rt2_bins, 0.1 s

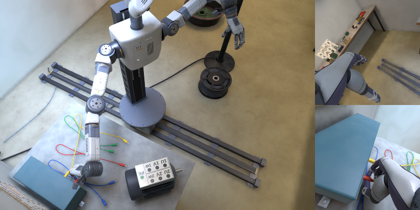R 545 -701 50, 13 -28 -95, -91 -42 0, 3, tips 16 34 106, 19 59 108, 6 45 62, -10 43 56, -22 42 51. L 429 402 387, 0 0 -100, -100 0 0, 96, tips 15 12 123, 21 -106 124, 4 -106 125, -13 -107 122, -28 -104 102. Base. Camera 1029 -493 1289, -44 29 -85, 55 83 -1

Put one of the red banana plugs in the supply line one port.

0 128 128 128 128 128 128 229 128 126 127 128 130 128 128 128 130 128 127 130 128 128 129 128 128 128 128 128 128 0 128 128 128 128 128 128 128 128 128 128 128 128 128 128 128 128 128 128
